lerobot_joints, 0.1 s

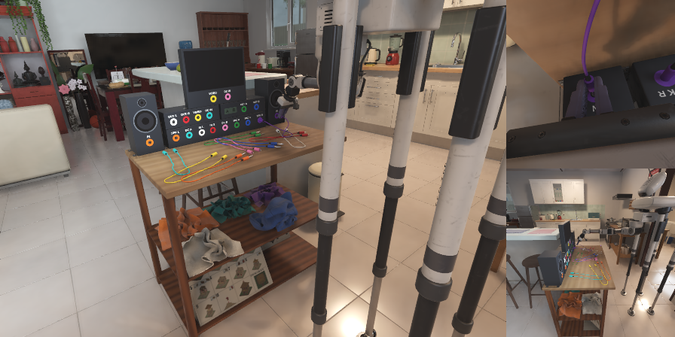R joints 65 76 -83 65 75 -58 -1, 900 -341 857, 53 0 -85, -1 100 -1, 12. Torso joints 653. Base. Camera -313 671 1209, 77 -51 -39, -57 -82 -5
{"j1.pos": 64.7, "j2.pos": 76.4, "j3.pos": -83.0, "j4.pos": 64.9, "j5.pos": 74.9, "j6.pos": -58.3, "j7.pos": -1.4, "grip.pos": 11, "t1.pos": 653.3, "forward.pos": 0.0, "left.pos": 0.0, "turn_left.pos": 0.0}

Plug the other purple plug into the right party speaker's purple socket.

{"j1.pos": 62.0, "j2.pos": 76.9, "j3.pos": -83.2, "j4.pos": 60.8, "j5.pos": 76.3, "j6.pos": -56.9, "j7.pos": -2.9, "grip.pos": 0, "t1.pos": 654.2, "forward.pos": -0.2, "left.pos": 0.0, "turn_left.pos": 0.0}
